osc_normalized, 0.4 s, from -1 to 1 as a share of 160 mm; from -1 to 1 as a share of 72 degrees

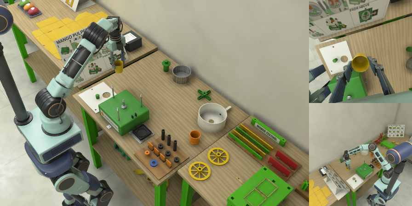R 548 232 966, 1 0 -100, 100 -2 1, 55. Base. Camera -288 -1111 2264, 44 53 -72, 77 -64 0

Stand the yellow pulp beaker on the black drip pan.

[-0.212, -0.620, 0.239, 0.000, 0.000, 0.000, 0.34, 0.000, 0.000, 0.000]
